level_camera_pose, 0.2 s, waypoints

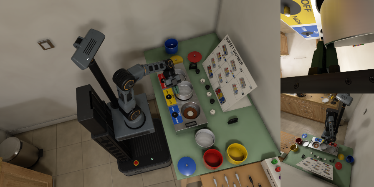R 24 1231 702, 27 71 -65, 92 1 39, 3. Base. Camera 2240, -15 86 49, 98 17 0
R506808426527571435592501539003 B500500500

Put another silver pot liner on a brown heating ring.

R506812426527571435592501539000
